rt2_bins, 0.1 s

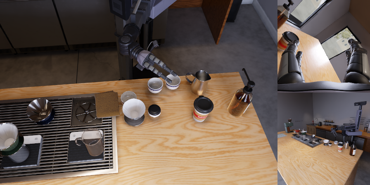R 563 -586 266, 100 -10 3, -7 -55 83, 126, tips 18 -74 147, 18 74 147, -18 74 147, -18 -74 147. Camera 902 -1165 1052, -38 44 -81, 77 64 0

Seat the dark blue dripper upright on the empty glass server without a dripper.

0 114 112 126 138 129 123 0 128 128 128 128 128 128 128 128 128 128 128 128
